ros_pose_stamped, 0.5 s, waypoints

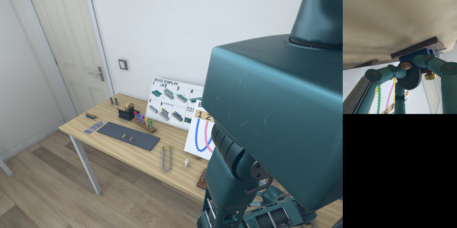R 219 -243 44, 83 22 -52, 20 75 63, 33, tips 0 3 146, 30 17 152, -32 18 152. Base. Camera -87 198 738, 79 -27 -56, -34 -94 -3
pose: {position: {x: 0.2191, y: -0.2427, z: 0.0442}, orientation: {x: 0.245, y: 0.837, z: 0.252, w: 0.419}}
gripper: {position: 0.0332}
thumb: {thumb_x: 0.0000, thumb_y: 0.0032, thumb_z: 0.1459}
index: {index_x: 0.0303, index_y: 0.0175, index_z: 0.1521}
middle: {middle_x: -0.0317, middle_y: 0.0183, middle_z: 0.1520}
base: {forward: 0.0000, left: 0.0000, turn_left: 0.000}

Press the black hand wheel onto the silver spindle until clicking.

pose: {position: {x: 0.2226, y: -0.2408, z: 0.0418}, orientation: {x: 0.249, y: 0.836, z: 0.250, w: 0.420}}
gripper: {position: 0.0181}
thumb: {thumb_x: 0.0000, thumb_y: 0.0064, thumb_z: 0.1436}
index: {index_x: 0.0082, index_y: 0.0094, index_z: 0.1441}
middle: {middle_x: -0.0077, middle_y: 0.0103, middle_z: 0.1440}
base: {forward: -0.0001, left: 0.0000, turn_left: 0.000}
